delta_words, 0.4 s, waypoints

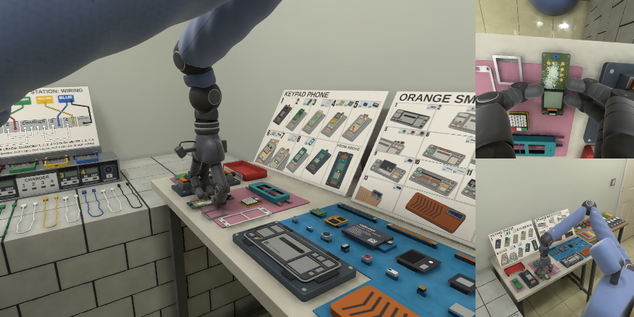R -79 296 734, -1 100 1, -50 -2 86, 34, tips 0 -30 158, 15 27 160, -15 27 160. Base. Camera 303, -1 25 97, 100 3 0

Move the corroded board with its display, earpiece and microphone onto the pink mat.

R right 0 open 4t500497500i500502500m500502500 B500500500
